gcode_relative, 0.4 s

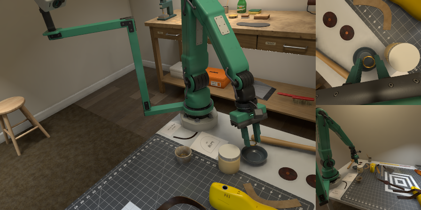R 293 127 102, 25 11 -96, 27 -96 -4, 31. Camera 904 -159 685, -85 -2 -53, 7 99 -14

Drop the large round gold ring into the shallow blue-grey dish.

G91 G1 X-3.5 Y5.3 Z-25.8 A0.2 B-0.1 C1.1 S20.8
